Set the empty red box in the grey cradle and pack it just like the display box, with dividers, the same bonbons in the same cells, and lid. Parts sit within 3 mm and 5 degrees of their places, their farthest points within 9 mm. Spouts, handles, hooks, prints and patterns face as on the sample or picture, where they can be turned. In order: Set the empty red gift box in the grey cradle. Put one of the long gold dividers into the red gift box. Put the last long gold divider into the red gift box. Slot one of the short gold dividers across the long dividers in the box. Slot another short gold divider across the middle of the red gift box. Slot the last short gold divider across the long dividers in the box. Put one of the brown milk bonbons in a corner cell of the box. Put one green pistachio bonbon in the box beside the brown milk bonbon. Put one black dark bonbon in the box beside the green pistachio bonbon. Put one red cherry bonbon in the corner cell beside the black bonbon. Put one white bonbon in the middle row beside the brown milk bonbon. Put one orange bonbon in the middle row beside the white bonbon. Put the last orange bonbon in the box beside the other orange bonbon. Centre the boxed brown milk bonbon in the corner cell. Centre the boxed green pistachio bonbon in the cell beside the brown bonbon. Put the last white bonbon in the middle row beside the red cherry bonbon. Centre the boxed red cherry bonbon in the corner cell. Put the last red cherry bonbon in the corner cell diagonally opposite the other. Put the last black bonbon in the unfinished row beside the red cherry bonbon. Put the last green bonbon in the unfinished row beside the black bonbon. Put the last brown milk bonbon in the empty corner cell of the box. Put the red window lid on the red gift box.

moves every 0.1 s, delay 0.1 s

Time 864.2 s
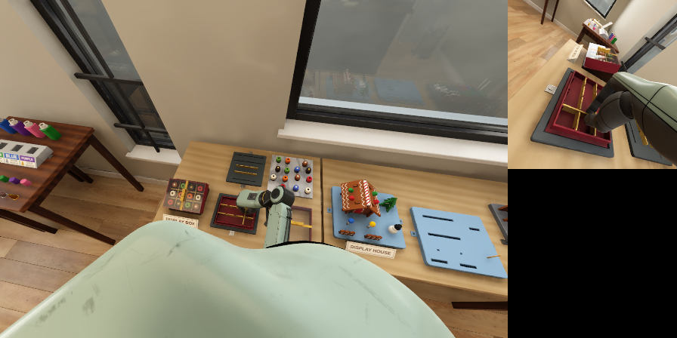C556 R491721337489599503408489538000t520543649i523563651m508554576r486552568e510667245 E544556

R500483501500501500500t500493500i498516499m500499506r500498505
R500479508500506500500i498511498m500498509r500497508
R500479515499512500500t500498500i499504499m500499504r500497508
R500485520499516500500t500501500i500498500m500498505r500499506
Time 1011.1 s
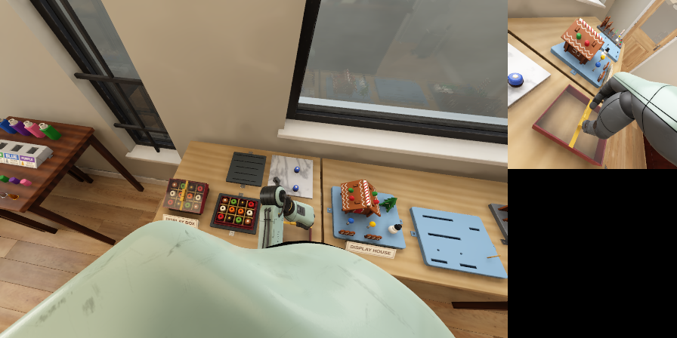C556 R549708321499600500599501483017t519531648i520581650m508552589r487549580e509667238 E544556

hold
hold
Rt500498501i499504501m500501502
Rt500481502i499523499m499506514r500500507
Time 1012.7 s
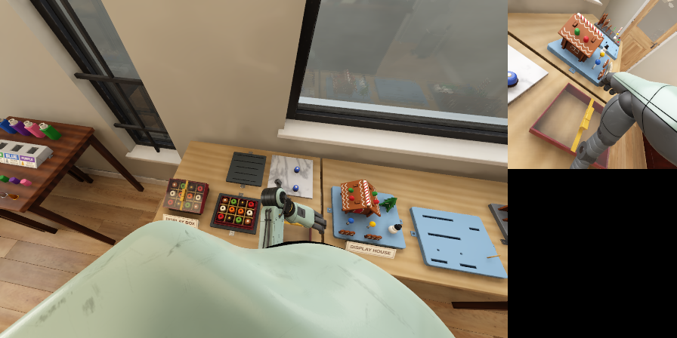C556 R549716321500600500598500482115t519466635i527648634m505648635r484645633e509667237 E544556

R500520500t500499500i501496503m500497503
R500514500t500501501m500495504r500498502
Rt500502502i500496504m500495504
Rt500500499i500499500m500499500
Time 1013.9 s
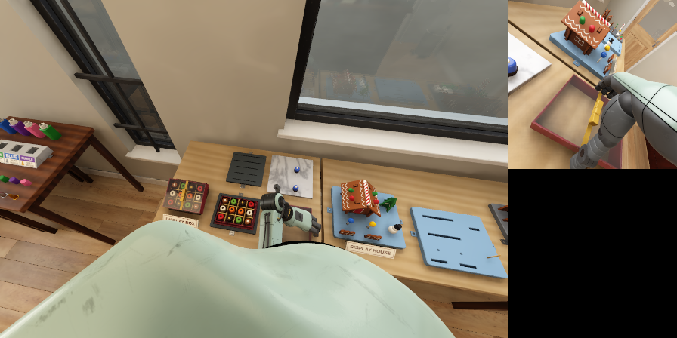C556 R549722321500600500598500482115t520472638i527636642m505636644r484636640e509667236 E544556

Rt500505503i500496503m500495503r500494503
Rt500505503i500494503m500494503
Ri500495503m500495503r500496503
Rt500498499i500499500m500495503r499496503
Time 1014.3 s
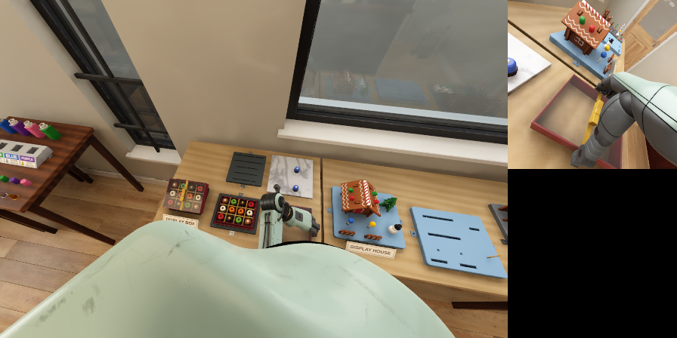C556 R549722321500600500598500482115t519476641i527632645m505631647r484630643e509667236 E544556

Rt500502500i500499500m500500499r499496502
Rt500506502i500497501m500500499
Rt499511504i500495502m500500499r500498500
Ri500494502m500498500r501498500
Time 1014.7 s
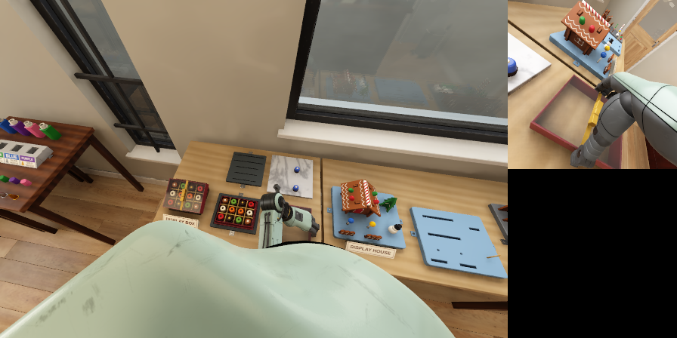C556 R549722321500600500598500482115t520478642i527632645m505630647r483629644e509667236 E544556

R500494500i500493502m500497500
R499484500t498505501i500492503m500496501
R494476502500496500500
R484473504500489500500t497505501
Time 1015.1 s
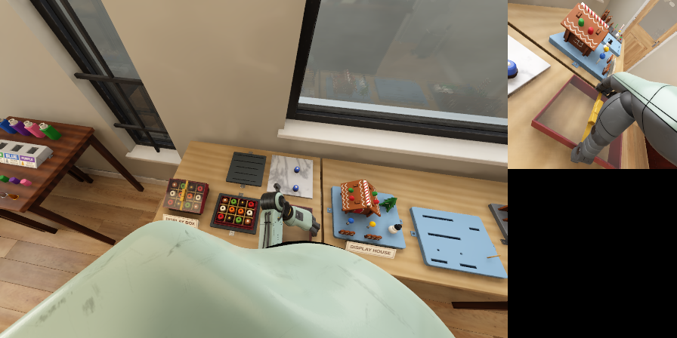C557 R547716321500600500599500485115t520480643i527632646m505630647r484630644e509667236 E544556

R476478506500484500500
R472486506500483500500
R472492507500482500500
R472495507499481500500
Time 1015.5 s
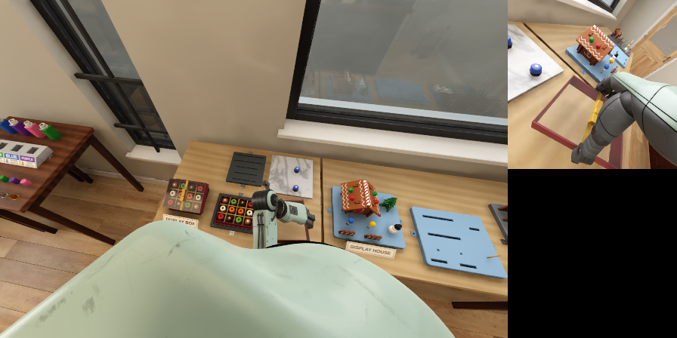C556 R538709324501600500600499507115t519480643i527632646m505630647r484630644e509667232 E544556

R472497508500481501500
R472498508500482501500
R472498507500482501500
R472498507500481501500
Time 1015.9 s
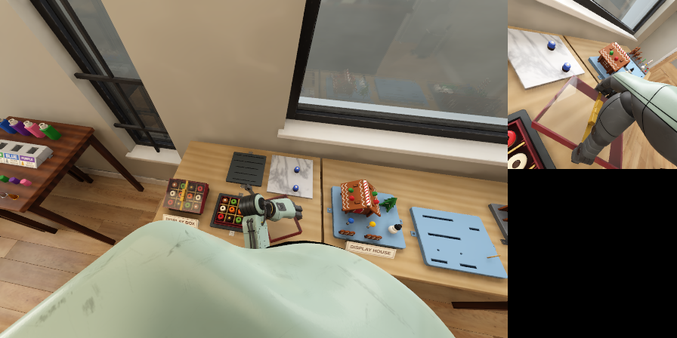C556 R524708327501600500593500538115t519480643i528632646m505630647r484630644e511666229 E544556

R472499507501481501500
R472499507501482501500
R472499507500482500500
R472499507500482500500
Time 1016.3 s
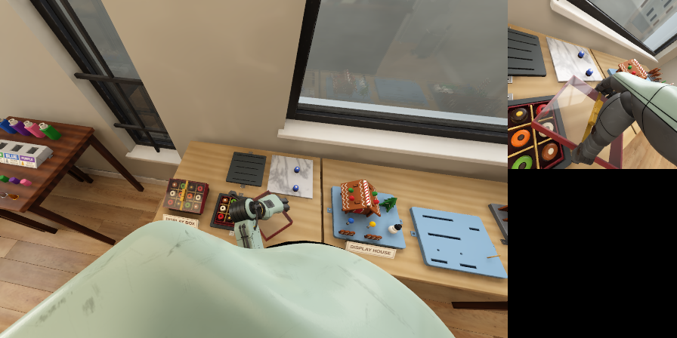C556 R513707330501600500580499559115t519480643i528632646m505630647r484630644e513666227 E544556

R472500507500482501500
R473500507500482501500
R472500507500481501500
R472500507500481501500
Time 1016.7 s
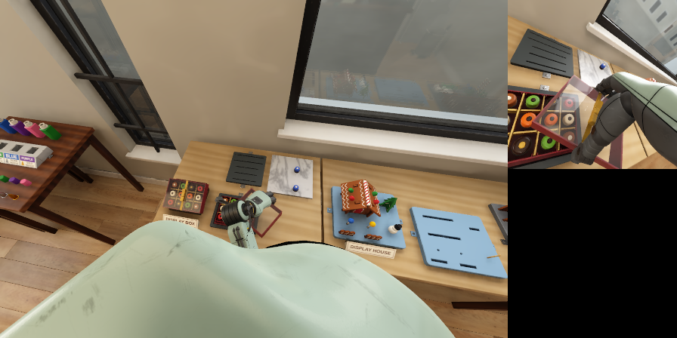C556 R499707334501600500558500582115t519480643i528632646m505630647r484630644e514666227 E544556

R472501507500482501500t498504501r502497501
R472501507500482501500
R472502507500482501500
R473503508501482500500
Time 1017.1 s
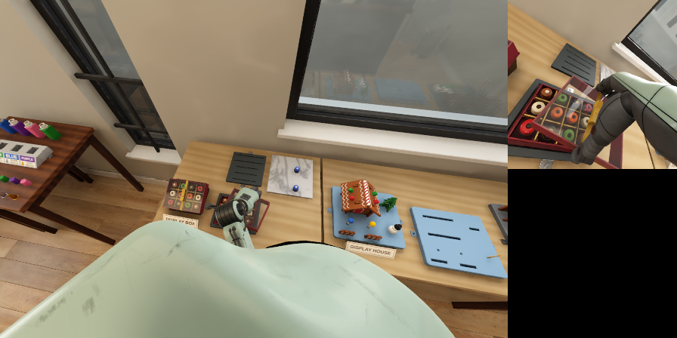C556 R488708337501600500536500593115t519479643i528631646m505630647r485630644e513666229 E544556

R478507506501485500500
R487513503500492501500
R496513501500497501500
hold
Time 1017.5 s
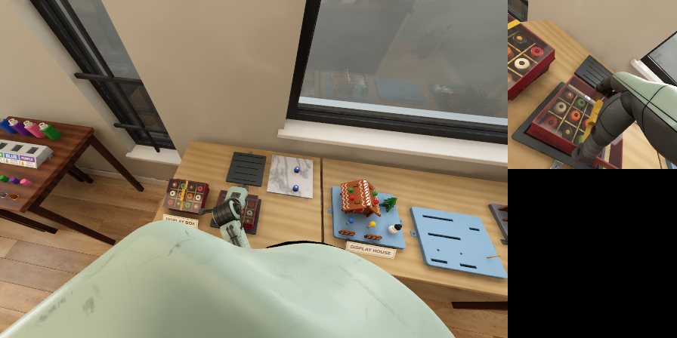C556 R480712339501600500518500598115t519479643i528631646m505630647r485630644e513666230 E544556

R500501500
hold
hold
R501504499501500502500
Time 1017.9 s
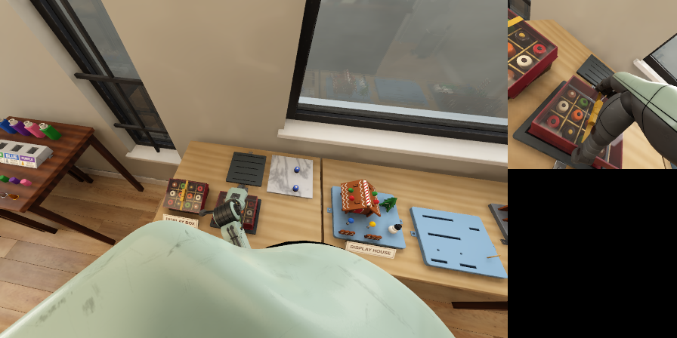C556 R480713339500600500518500598115t519479643i528631646m505630647r485630644e513666230 E544556

R501509499
R501512499
R500512500500500501500
R500513500
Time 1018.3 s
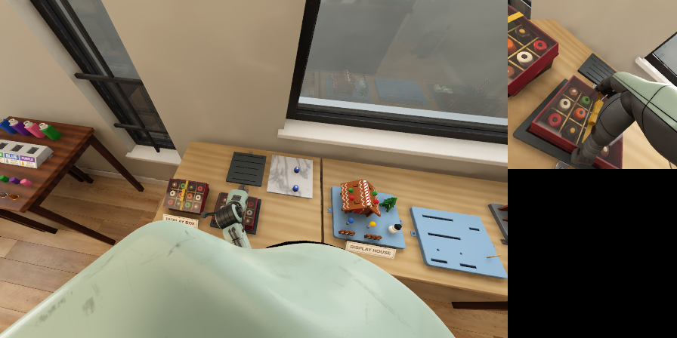C556 R480717339498600501518499598115t519479643i528631646m505630647r485629644e514666229 E544556

R500512500t500504501i499492502r499497501
R500508499
hold
R500503499
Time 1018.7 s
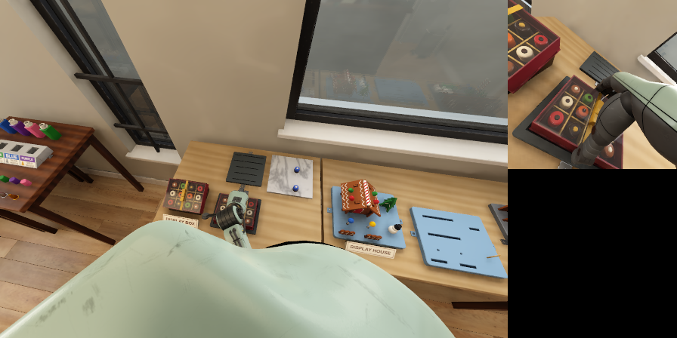C556 R480720339498600501518499598115t519478642i527631646m505630647r484630644e514666228 E544556

hold
Rt500503501i499495502r500498501
Rt500501500i500498500m500499500r500499500
Rt500499500i501500500m500501500r500501500
Ri500501500r500501499
Rt500499499i500501499m500501499r500501499
Rt499500499m500501499r500501499
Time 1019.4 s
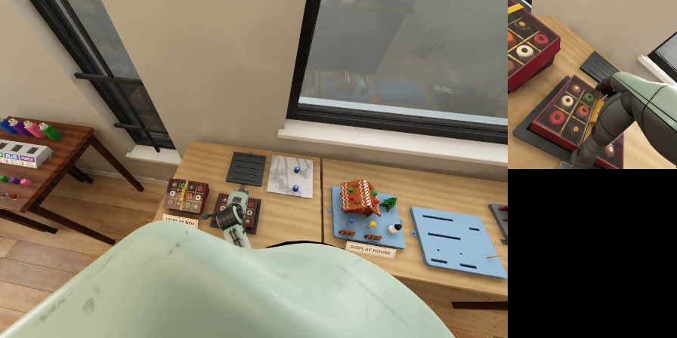C556 R480720339498600501518500598115t519476642i527633645m505631647r484631643e514666228 E544556

Rt505497498i500502498m500503497r500503498
Rt502493495i500507495m500509493r500508495
Rt499491495i500511492m500511492r500507494
Rt495495497i500508495r500508494
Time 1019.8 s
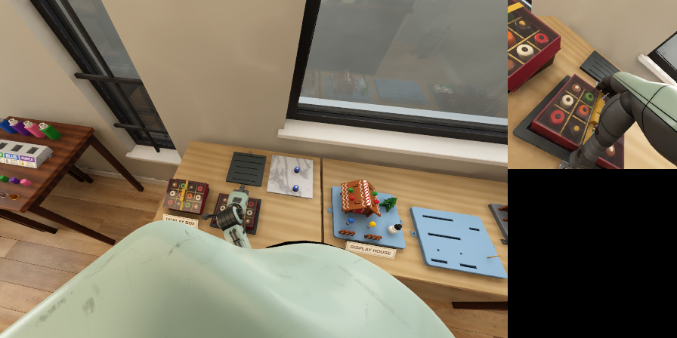C556 R480721338498600501518500598115t520470638i527641638m505641639r484638638e514666228 E544556

Rt498497498r500507495
hold
R500499500
R500492500
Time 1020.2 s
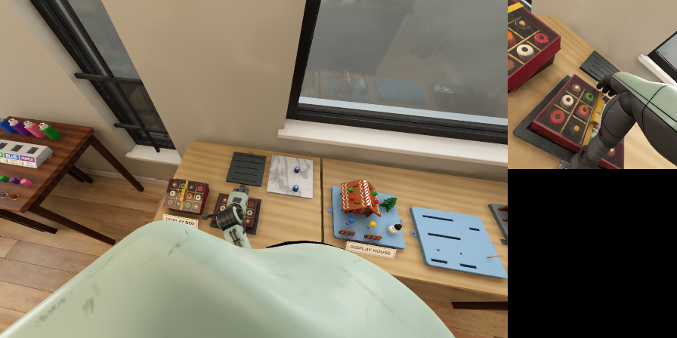C556 R480720338498600501518500598115t519470637i527644637m505644638r484644634e514666228 E544556

R500483500t500498499
R500476500
R500472499
R499470494
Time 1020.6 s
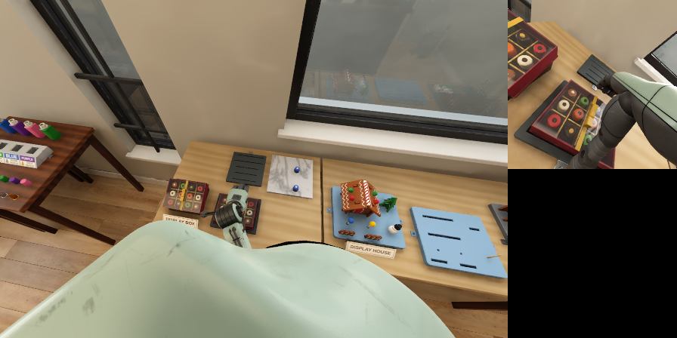C556 R480709338498600501518499598115t518469637i527644637m505644638r484645634e514666229 E544556

R498470487t501500500
R497473480
R496477475
R496483479
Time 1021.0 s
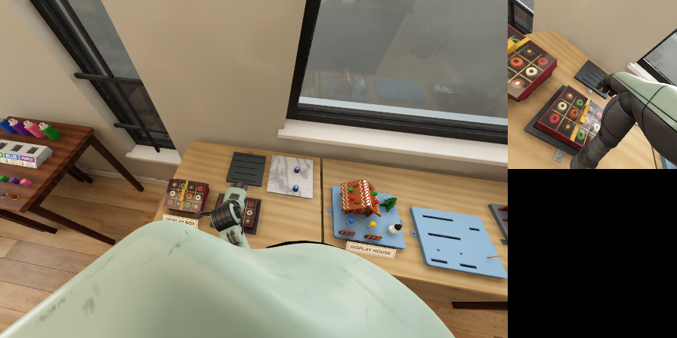C556 R478698329498600501518499598115t519469637i527644637m505644638r484645634e516666225 E544556

R497488485
R498494493
hold
R500501500
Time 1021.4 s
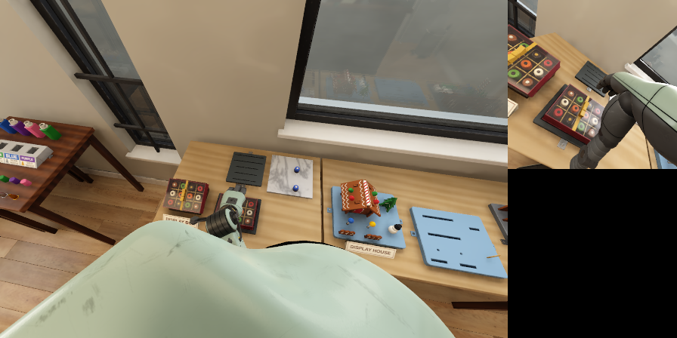C556 R478695326498600501518499598115t519469637i527644637m505644638r484645634e518665224 E544556

hold
hold
hold
hold
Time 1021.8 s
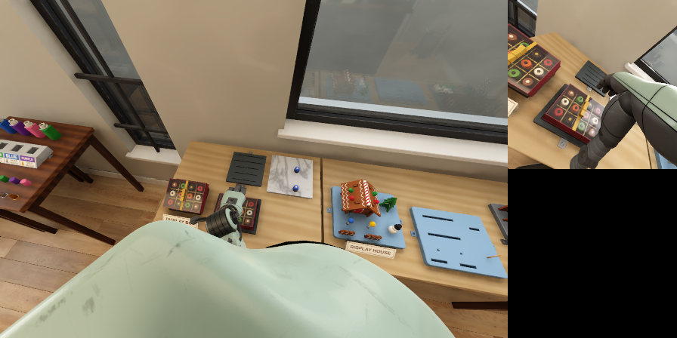C556 R478696326498600501518500598115t519469637i527644637m505644638r484645634e518665224 E544556

hold
hold
hold
hold
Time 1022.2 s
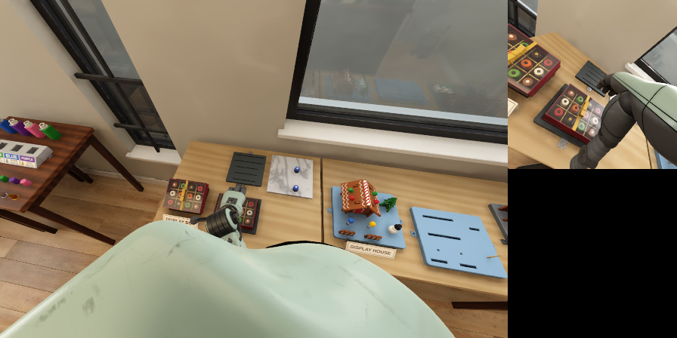C556 R478696326498600501518500598115t519469637i527644637m505644638r484645634e518665224 E544556

done
